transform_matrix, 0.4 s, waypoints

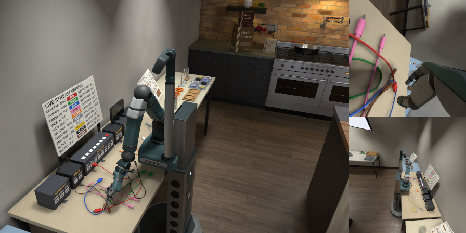R 169 491 926, 59 35 -73, -54 84 -4, 22, tips 15 21 124, 15 72 125, 7 44 74. Base. Camera -531 1453 2043, 29 -83 -48, -94 -34 3
matrix: -0.602 -0.543 0.585 0.169 -0.419 0.839 0.347 0.491 -0.680 -0.036 -0.733 0.926; gripper: 0.022; thumb: 0.015 0.021 0.124; index: 0.015 0.072 0.125; middle: 0.007 0.044 0.074
base: 0.000 0.000 0.000

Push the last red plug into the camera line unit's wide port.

matrix: -0.517 -0.617 0.593 0.144 -0.406 0.787 0.464 0.516 -0.753 -0.001 -0.658 0.911; gripper: 0.021
